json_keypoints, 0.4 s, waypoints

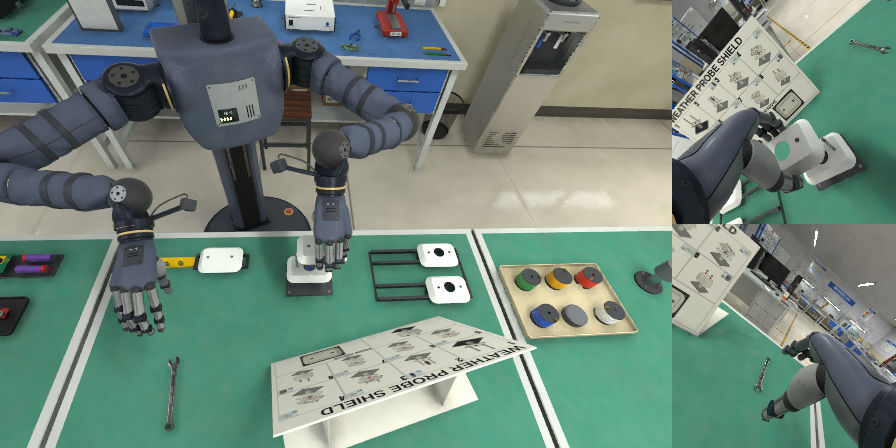R 556 -293 141, 40 -5 -92, 89 -21 40, 89, tips 15 -6 125, 21 96 127, 4 100 125, -13 101 121, -28 100 105. L 576 43 164, 0 0 -100, -93 38 0, 71, tips 15 -3 125, 21 -88 125, 4 -89 125, -12 -89 121, -27 -83 111. Camera 900 -137 763, -50 32 -80, 45 89 8
{"right": {"points": [508.0, -287.1, 250.7, 507.0, -281.8, 118.9, 604.6, -305.2, 162.7], "thumb": [14.6, -6.5, 124.7], "index": [20.8, 95.9, 127.1], "middle": [3.9, 100.1, 125.0], "ring": [-12.6, 100.8, 121.3], "little": [-28.1, 99.9, 104.5]}, "left": {"points": [575.5, 43.2, 284.0, 533.9, 60.6, 163.9, 618.1, 26.0, 164.2], "thumb": [14.7, -2.9, 124.8], "index": [21.4, -88.4, 125.1], "middle": [3.9, -89.4, 125.3], "ring": [-12.4, -89.3, 121.4], "little": [-27.0, -82.6, 111.0]}}

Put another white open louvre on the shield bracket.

{"right": {"points": [507.7, -286.9, 251.1, 506.6, -281.6, 119.2, 604.4, -305.1, 163.1], "thumb": [15.5, -6.1, 124.6], "index": [20.6, 100.6, 125.3], "middle": [3.7, 99.6, 125.2], "ring": [-12.5, 100.2, 121.3], "little": [-28.0, 100.1, 104.4]}, "left": {"points": [560.5, 20.7, 281.0, 525.4, 35.2, 161.0, 596.1, 6.1, 161.1], "thumb": [14.4, -15.0, 125.2], "index": [21.3, -82.1, 125.2], "middle": [3.9, -86.0, 125.1], "ring": [-12.2, -88.0, 121.4], "little": [-27.9, -86.1, 109.1]}}
